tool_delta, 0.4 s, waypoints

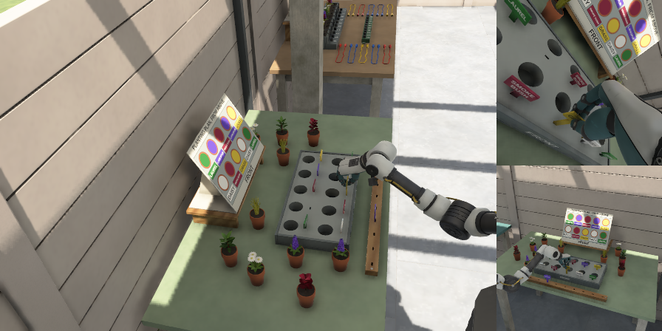R 271 1098 1275, 2 95 31, -95 -8 30, 0, tips 15 40 124, 24 53 125, 7 54 125, -10 43 56, -22 42 51. Base. Camera 1161, -6 61 79, 100 9 0

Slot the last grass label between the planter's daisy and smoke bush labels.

R503499510500500500501t503520491i497489495m499490495r499500500l501499501 B500500500
